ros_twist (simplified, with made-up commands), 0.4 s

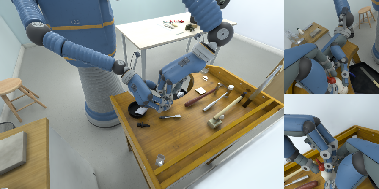R 669 527 302, 6 86 -51, 100 -7 0, 34, tips 26 42 198, 42 102 200, 11 102 199, -19 69 90. L 666 538 358, 0 0 -100, -19 98 0, 24, tips 26 -48 198, 42 -97 200, 11 -97 200, -18 -64 106. Camera 1114 358 826, -69 6 -72, 10 100 -1

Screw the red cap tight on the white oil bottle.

right_twist: {linear: {x: 0.000, y: 0.000, z: 0.000}, angular: {x: 0.00, y: 0.00, z: 0.00}}
right_gripper: {position: 0.020}
right_thumb: {thumb_x: 0.000, thumb_y: 0.000, thumb_z: 0.000}
right_index: {index_x: 0.000, index_y: 0.000, index_z: 0.000}
right_middle: {middle_x: 0.000, middle_y: 0.000, middle_z: 0.000}
right_ring: {ring_x: 0.000, ring_y: 0.000, ring_z: 0.000}
left_twist: {linear: {x: 0.001, y: 0.001, z: 0.000}, angular: {x: 0.00, y: 0.01, z: 0.02}}
left_gripper: {position: 0.017}
left_thumb: {thumb_x: 0.000, thumb_y: 0.000, thumb_z: 0.000}
left_index: {index_x: 0.000, index_y: 0.016, index_z: 0.000}
left_middle: {middle_x: 0.000, middle_y: 0.018, middle_z: 0.000}
left_ring: {ring_x: 0.000, ring_y: 0.000, ring_z: 0.000}
